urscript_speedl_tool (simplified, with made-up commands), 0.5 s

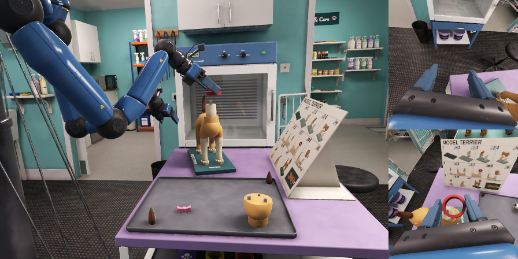R 69 71 1005, 74 65 19, 25 0 -97, 54. L -134 235 1293, 29 64 71, 93 0 -37, 73. Base. Camera 393, -1 22 98, 100 4 0

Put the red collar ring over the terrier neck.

right: speedl(in_tool([-0.017, -0.048, 0.012, 0.04, 0.00, -0.03]), a=5)
right: rq_move(137)
left: speedl(in_tool([0.000, 0.000, 0.000, 0.00, 0.00, 0.00]), a=5)
left: rq_move(57)
set_base([0.000, 0.000, 0.000])
